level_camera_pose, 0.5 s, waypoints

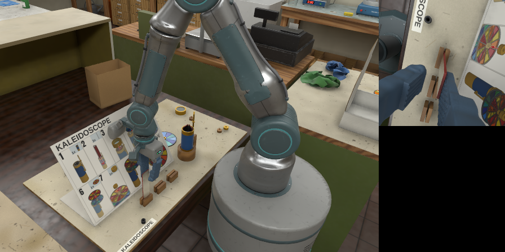R -112 698 722, 0 100 0, -80 0 60, 22. Camera 849, 3 57 82, 100 -5 0
R472674430500600500420500560022

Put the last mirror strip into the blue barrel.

R472674430500600500420500560000
